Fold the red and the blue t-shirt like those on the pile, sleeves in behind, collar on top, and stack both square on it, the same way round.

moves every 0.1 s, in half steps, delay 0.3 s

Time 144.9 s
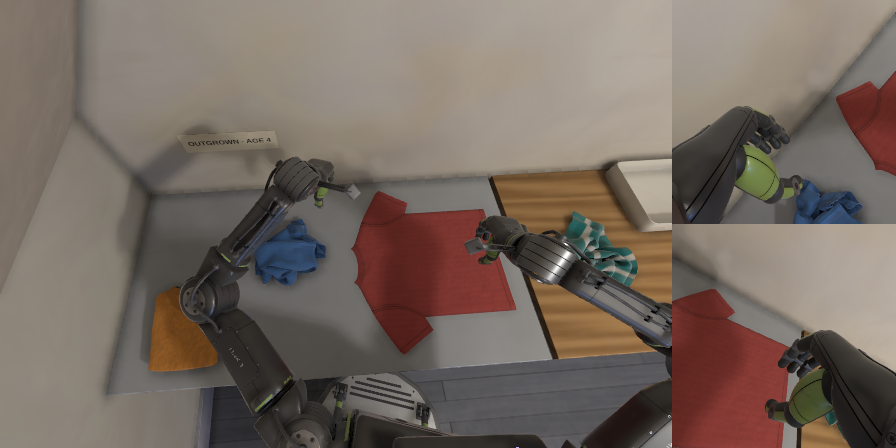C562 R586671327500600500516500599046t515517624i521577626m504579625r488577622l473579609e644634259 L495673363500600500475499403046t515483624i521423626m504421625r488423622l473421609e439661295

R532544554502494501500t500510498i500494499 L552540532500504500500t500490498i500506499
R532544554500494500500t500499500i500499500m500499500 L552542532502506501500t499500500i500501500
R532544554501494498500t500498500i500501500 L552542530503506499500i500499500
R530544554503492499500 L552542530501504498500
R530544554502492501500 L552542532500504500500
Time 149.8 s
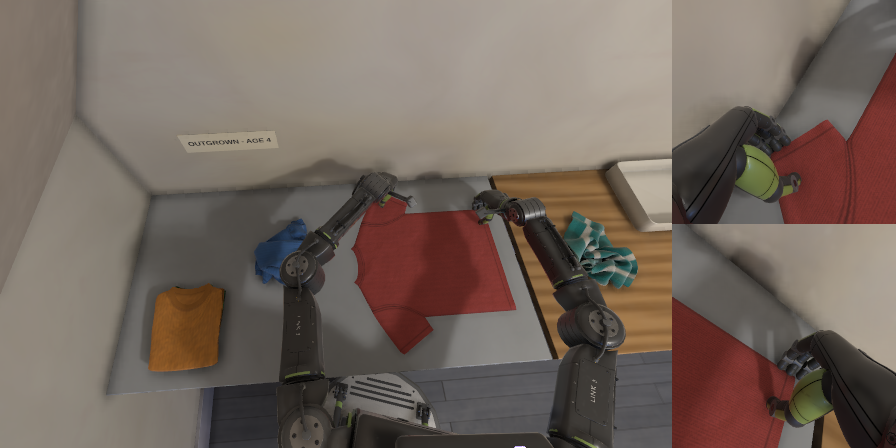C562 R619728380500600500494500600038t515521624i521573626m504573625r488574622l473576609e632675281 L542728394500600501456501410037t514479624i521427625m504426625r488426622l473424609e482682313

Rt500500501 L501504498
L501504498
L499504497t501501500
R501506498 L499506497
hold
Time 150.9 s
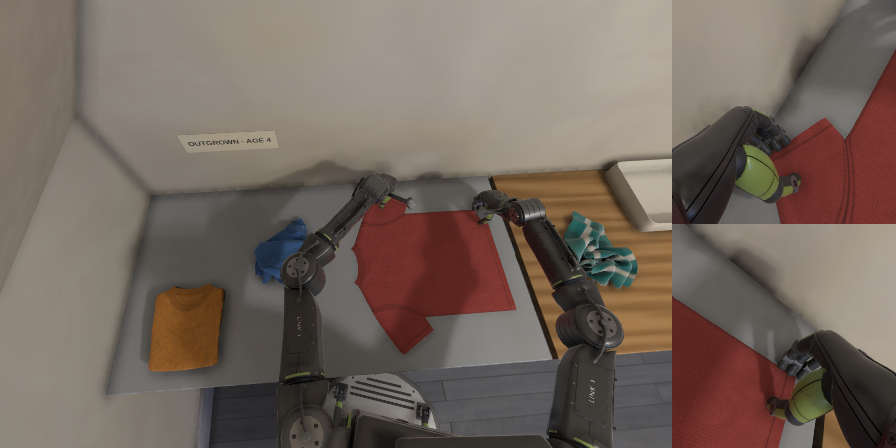C562 R619728380500600500494500600037t515521625i521573625m504573625r488574622l473576609e632675282 L542730394501600502456502410037t515479624i521427625m504427625r488426622l473424609e482683313

R500506494t500506500i500495500m500495500r500495500l500495500 L495506491t500495500i500505500m500505500r500505500l500505500
R499506493498500499500t500506500i500495500m500495500r500495500l500495500 L495506491t501495500i500505500m500505500r500505500l500505500
R499506491t500506499i500495500m500495500r500494500l500495500 L497506492i500505500m500505500r500505500l500505500
R501506492t500506499i500495500m500495500r500494500l500495500 L497504492t500496500i500505500m500505500r500505500l500505500
R501506492t500506500i500495500m500495500r500494500l500495500 L497506492t500496500i500505500m500505500r500505500l500505500
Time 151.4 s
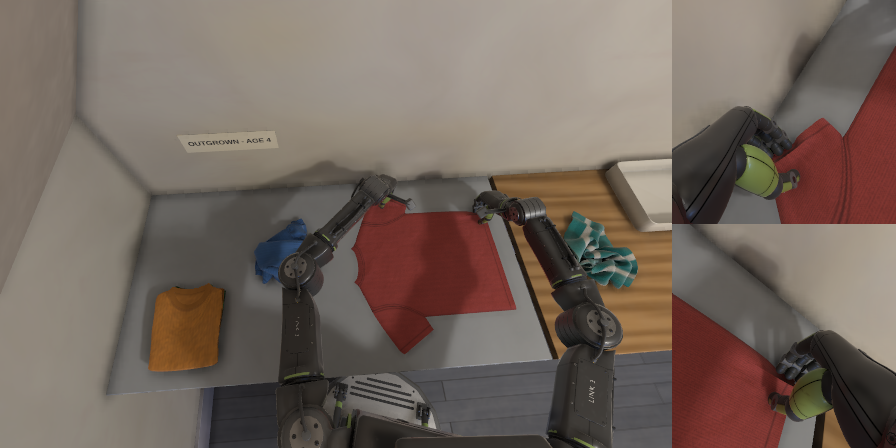C562 R619728380499600498494502600026t515527625i521567625m504567625r488567622l472570609e632675282 L542730394501600502456502410027t515475624i521433625m504433625r488432622l472430609e481684313

R502506490t500504500i500495500m500495500r500494500l500495500 L497506492t500496500i500506500m500505500r500505500l500505500
R502506490t500504500i500495500m500495500r500494500l500494500 L495506491t500496500i500506500m500505500r500505500l500505500
R502506490t500505500i500495500m500495500r500494500l500494500 L495506491t501496500i500506500m500505500r500505500l500505500
Ri500494500m500495500r500494500l500494500 L495506491t500496500i500506500m500505500r500505500l500506500
R501506492t500505500i500494500m500495500r500494500l500494500 L497506492t500496500i500506500m500505500r500506500l500506500
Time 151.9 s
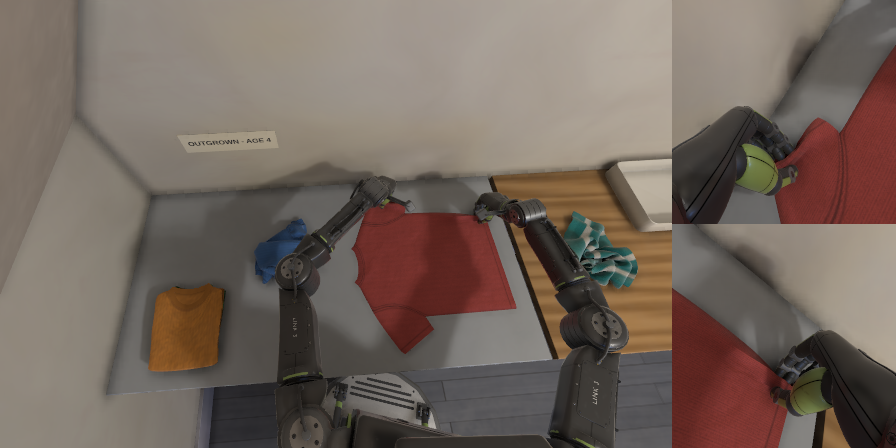C562 R619728378500600498494502600009t515535624i521559626m504558625r488557622l472561609e634674281 L541730392501600502456502410011t514468624i521442626m504442625r488441622l472439609e479684313

R502506490t500506500i500493499m500495500r500494500l501494500 L497506492t500495500i500507499m500505500r500506500l500506500
R502506490t500507499i500492498m500494499l501495500 L496506494t500495500i500506498m500505500r500506500l501506500
Rt500507499m500494499 Lt500494500m500506500r500505500
Rt501511496i499493497m500496498 Lt500497499m500501499
Rt502524490i498486494m501493496 Lt502482494i499510496m500505497
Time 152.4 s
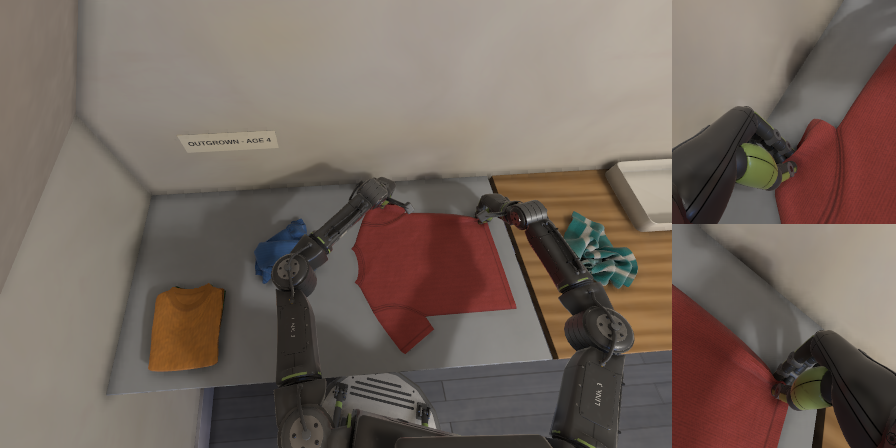C562 R619728377500600498494502600000t515538626i521553626m504553626r487548622l472552610e636674280 L541730391501600502456502410000t515464625i521448626m504448626r488449622l472448610e477684313

Rt504536483i497480491m501490494 Lt504469486i498516492m501508495
R501504498t505537481i498478490m501489494 L497506497t505461481i497520490m501511495
R501504498
hold
hold
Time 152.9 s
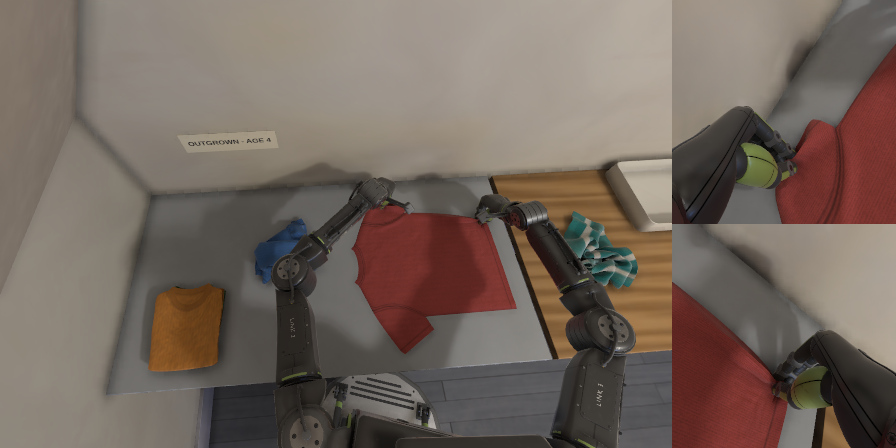C562 R619728376500600498494502600000t515540625i522553626m504551626r488547622l473549609e636674279 L541730390501600501456502410000t515463625i522450626m504452625r488453622l473451609e477684313

hold
R502504496 L498500495
R500500496503500499500 L499496493
R500498494504500500500 L500488489502498501500t504464482
R501494492504500500500 L500478485503496499500
R501490492506500500500 L501468483505496498500
R499486491506500500500 L500462480505494498500
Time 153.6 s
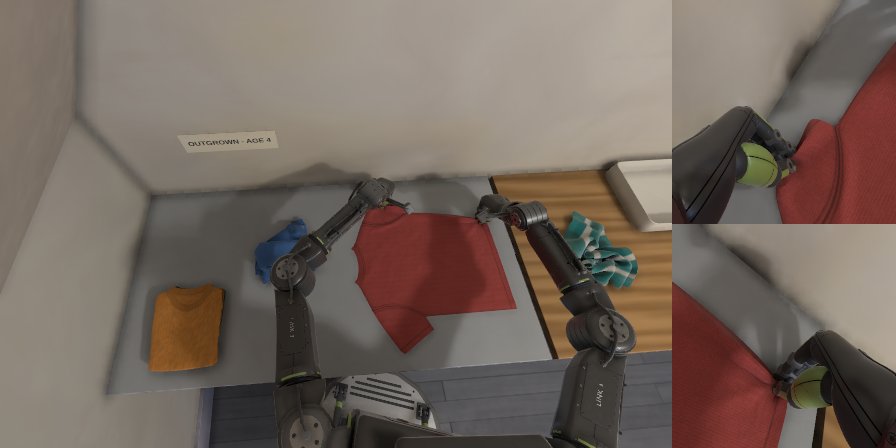C562 R619728376500600498494502600000t515541625i521553626m504551626r488547622l473549609e637674279 L540729390501600501456501410000t515462625i522449626m505452625r488453622l473451609e476684313

R500484489508500501500 L501462477503494497500
R500484489509500499500 L502464475503494497500
R502488490509500499500 L500468474504494500500
R500488489508500501500 L501468472504494500500
R500488489506500500500 L502470470505492498500
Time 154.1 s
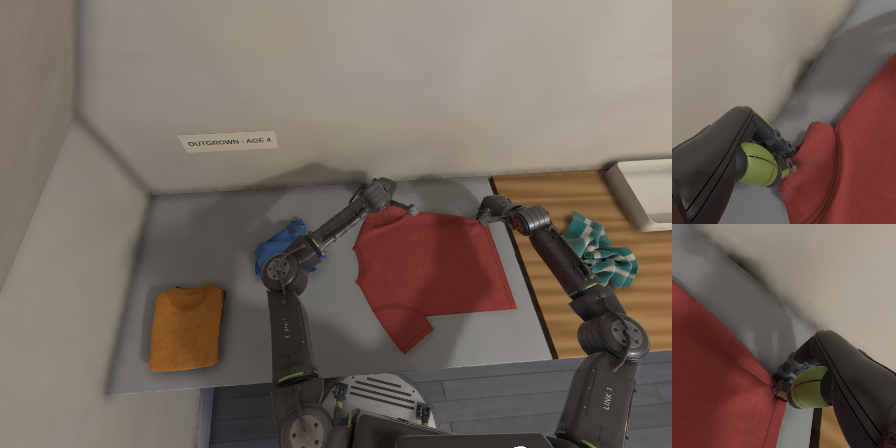C562 R619726375500600504494496600000t515541625i521553626m504551626r488547622l473549609e642673276 L541722386502600505460505409000t515462625i522449626m505452626r488453622l473451609e471682312

R498488488506500500500 L502470468505492498500
R499488487506500500500 L502472468507490499500
R499490487506500500500 L502472468507490499500
R501490487506500500500 L502474464505492498500
R501490487506500500500 L502476464505492498500e490486498
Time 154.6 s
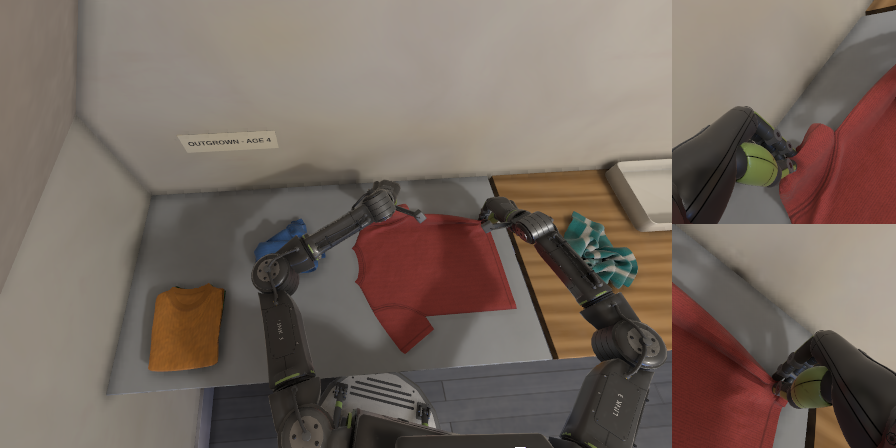C562 R619723373500599511494489599000t515541625i521553626m504551626r488547622l473549609e647672272 L541714379503599510466510406000t515462625i522449626m505452626r488453622l473451609e466680311

R502490486506500500500 L502478464505490498500
R500492485506500502500 L502480464505492498500
R501494487506500502500 L502484468504492500500
R499496491504500500500 L503486473504494500500
R499496491 L502490479503496499500
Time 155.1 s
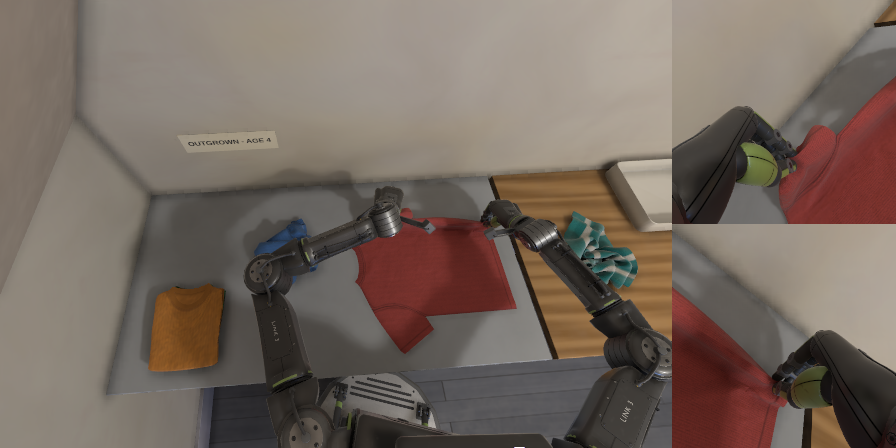C562 R619721370500599517494483598000t515541625i521553626m504551626r488547622l473549609e651671268 L542708370504599516475517405000t515461625i522449626m505452626r488453622l473451609e463677310

R499496493502500501500 L500492485
L499496491500498500500
hold
L499498497
hold
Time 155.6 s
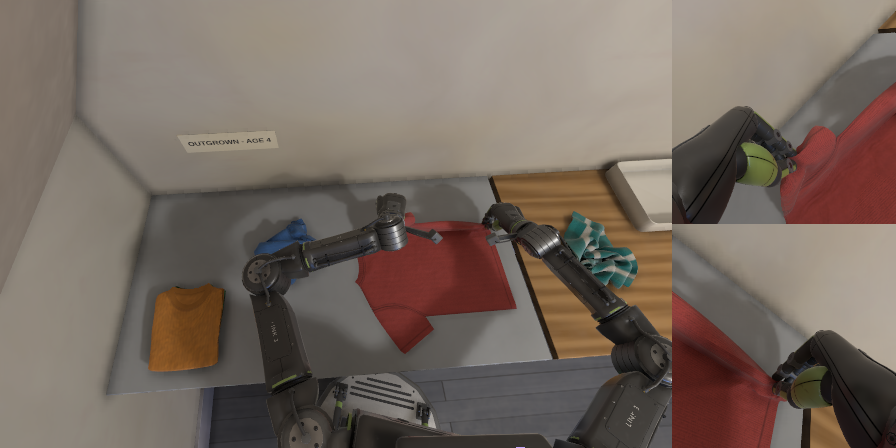C562 R619720368499598520494480598000t515541625i521553626m504551626r488547622l473549609e653671265 L543705364504598519480520404000t515461625i522449626m505452626r488453622l473451609e462677310

hold
hold
R500498496503500499500 L500500494502500501500
R500498494504500500500 L499500487
R501498492506500500500e508498490 L500502478504500500500
R500498489508500501500 L501504472505500498500
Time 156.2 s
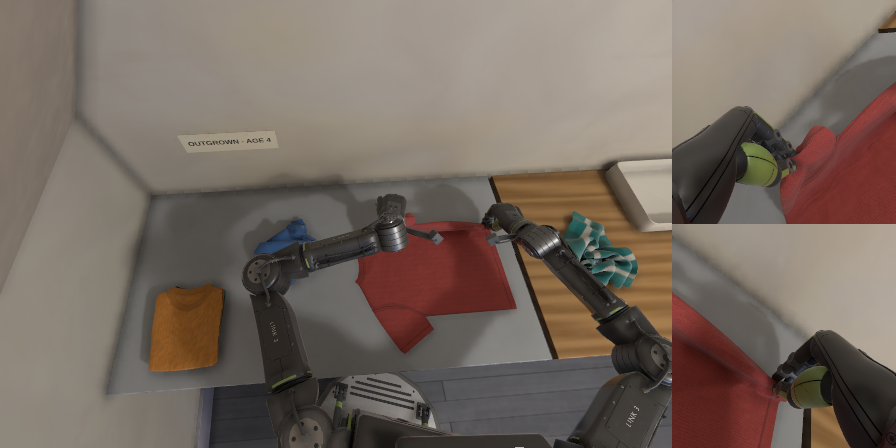C562 R619720368499598521494479598000t515541625i521553626m504551626r488547622l473549609e654671265 L543705363504598520480520404000t515461625i522449626m505452626r488453622l473451609e462677310

R501498487511500500500 L501510466505500498500
R499500487513500501500 L502512464507500499500
R499500487514500502500 L502512464507500499500
R500500485514500502500 L502514464507500499500
R500500485514500502500 L500518463507500499500
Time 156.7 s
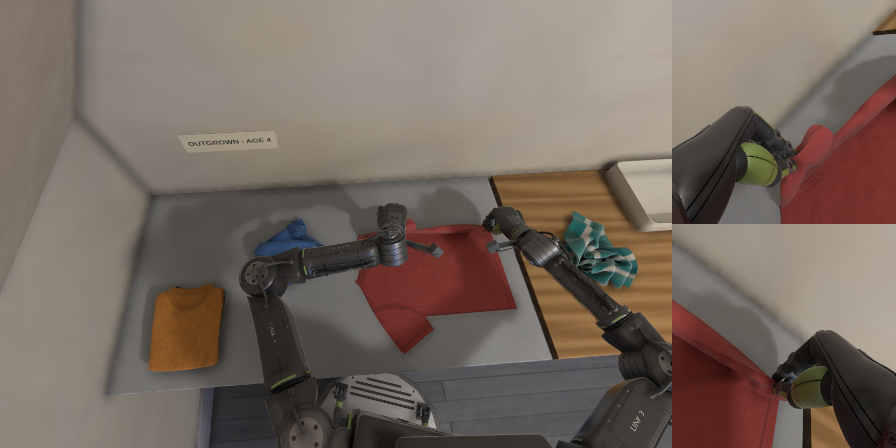C562 R620720366499596528494472596000t515541625i521553626m504551626r488547622l473549609e656672262 L543707357505597524480524405000t515461625i522449626m505452626r488453622l473451609e461678309

R500498485513500501500 L500518463507498499500
R500500485513498501500 L501518466
R499502487511498500500 L502520468504500500500
R499504487511500500500 L502522470504500500500
R499504487510500502500 L502526470504500500500e503512499
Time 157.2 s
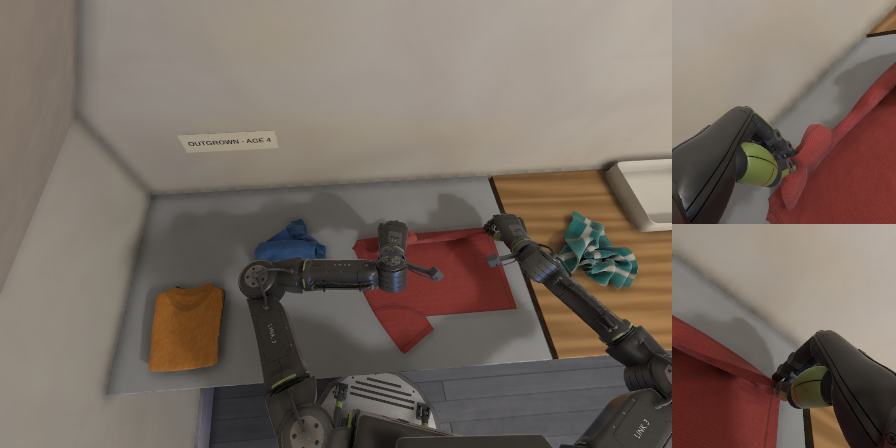C562 R620720363498592540495460591000t515541625i521553626m504551626r488547622l473549609e660677256 L544711348506595530481531407000t515461625i522449626m505452626r488453622l473451609e459682308

R500508485510500502500 L501526472504500500500
R499508487510500502500 L500526474504500500500
R500508489508500501500 L501526477504500500500
R498506490506500500500e504510491 L500522480504500500500
R499504491504500500500 L499516487503500499500
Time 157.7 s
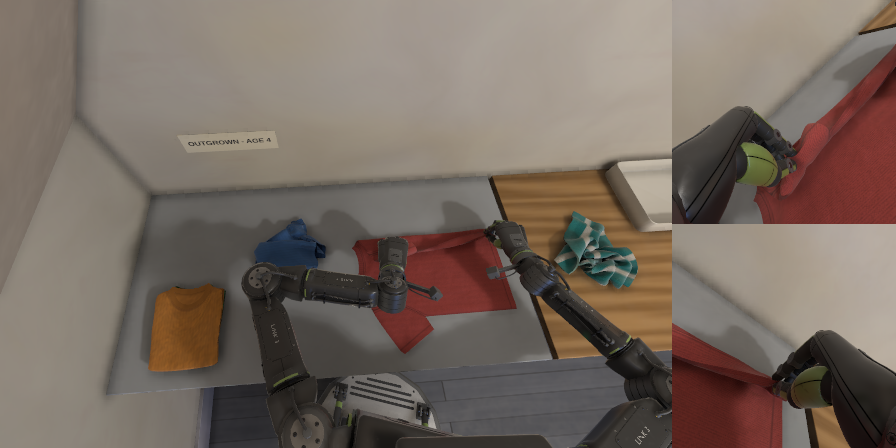C562 R620722360497587549494451587000t515541625i521553626m504551626r488547622l473549609e663683251 L544718340506594534481535408000t515461625i522449626m505452626r488453622l473451609e460686308

R500502494504500500500 L499512491
hold
L499500497
R498496499
hold
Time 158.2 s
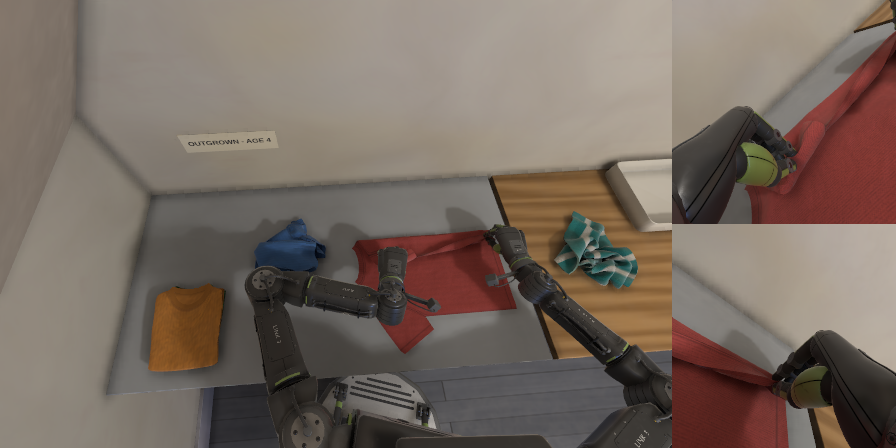C562 R620723358497585553495447585000t515541625i521553626m504551626r488547622l473549609e664686249 L545723337507593537482537409000t515461625i522449626m505452626r488453622l473451609e460690307

hold
hold
hold
R498498499
hold
R498498499
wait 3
Rt504531485i498481492m501493496r500502500l499502500 Lt504469484i497519491m500507495r500498500l499498500
R498496499498500499500t502513493i500497498m500504498r500507500l498508501 L498500499t501487494i498504498m499495499r500493500l498490501
R498496499496500498500t500489499i499513499m500516500r499517500l498521501 Lt500509499i499486500m500484500r499483500l498483501
R498498499494500500500t500481500i499518500m500514500r500519500l500523500 L497502501498500499500t500518500i500482500m500479500r500481500l500478500
R500500500494500500500t501477501i498518500m500517501l501516499 Lt501521501i500482500m501482500l501485499
R500498500494500500500t500486500i500511499m500509500r501509499l502506499 L497500501497500501500t500513501i500488499m500489500r501491500
